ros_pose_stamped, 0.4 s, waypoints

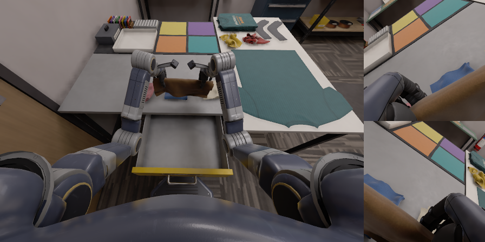R 609 -102 891, 1 11 -99, 100 0 1, 18, tips 14 26 125, 21 59 127, 5 59 126, -12 58 121, -27 52 110. L 611 96 891, 1 -10 -99, -100 0 -1, 18, tips 15 -28 124, 21 -63 126, 4 -60 126, -13 -53 122, -28 -55 109. Base. Head 0 60. Camera 102 0 1371, 50 0 -87, 0 -100 0
right_pose: {position: {x: 0.6093, y: -0.1023, z: 0.8908}, orientation: {x: -0.704, y: -0.708, z: -0.042, w: 0.034}}
right_gripper: {position: 0.0175}
right_thumb: {thumb_x: 0.0135, thumb_y: 0.0263, thumb_z: 0.1252}
right_index: {index_x: 0.0208, index_y: 0.0590, index_z: 0.1267}
right_middle: {middle_x: 0.0045, middle_y: 0.0586, middle_z: 0.1264}
right_ring: {ring_x: -0.0122, ring_y: 0.0581, ring_z: 0.1213}
right_little: {little_x: -0.0273, little_y: 0.0518, little_z: 0.1095}
left_pose: {position: {x: 0.6112, y: 0.0958, z: 0.8914}, orientation: {x: 0.706, y: -0.707, z: 0.040, w: 0.034}}
left_gripper: {position: 0.0181}
left_thumb: {thumb_x: 0.0153, thumb_y: -0.0280, thumb_z: 0.1244}
left_index: {index_x: 0.0207, index_y: -0.0625, index_z: 0.1260}
left_middle: {middle_x: 0.0037, middle_y: -0.0596, middle_z: 0.1258}
left_ring: {ring_x: -0.0128, ring_y: -0.0530, ring_z: 0.1218}
left_little: {little_x: -0.0278, little_y: -0.0551, little_z: 0.1092}
base: {forward: 0.0000, left: 0.0000, turn_left: 0.000}
head: {pan: 0.002, tilt: 1.048}

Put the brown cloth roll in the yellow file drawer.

right_pose: {position: {x: 0.5630, y: -0.1024, z: 0.8837}, orientation: {x: -0.704, y: -0.708, z: -0.042, w: 0.039}}
right_gripper: {position: 0.0031}
right_thumb: {thumb_x: 0.0163, thumb_y: 0.0487, thumb_z: 0.1185}
right_index: {index_x: 0.0201, index_y: 0.0461, index_z: 0.1224}
right_middle: {middle_x: 0.0047, middle_y: 0.0514, middle_z: 0.1231}
right_ring: {ring_x: -0.0121, ring_y: 0.0563, ring_z: 0.1206}
right_little: {little_x: -0.0274, little_y: 0.0526, little_z: 0.1095}
left_pose: {position: {x: 0.5646, y: 0.0958, z: 0.8838}, orientation: {x: 0.705, y: -0.707, z: 0.036, w: 0.038}}
left_gripper: {position: 0.0034}
left_thumb: {thumb_x: 0.0169, thumb_y: -0.0468, thumb_z: 0.1186}
left_index: {index_x: 0.0204, index_y: -0.0510, index_z: 0.1225}
left_middle: {middle_x: 0.0044, middle_y: -0.0544, middle_z: 0.1231}
left_ring: {ring_x: -0.0128, ring_y: -0.0529, ring_z: 0.1218}
left_little: {little_x: -0.0277, little_y: -0.0550, little_z: 0.1092}
base: {forward: -0.0001, left: -0.0004, turn_left: 0.000}
head: {pan: 0.004, tilt: 1.047}
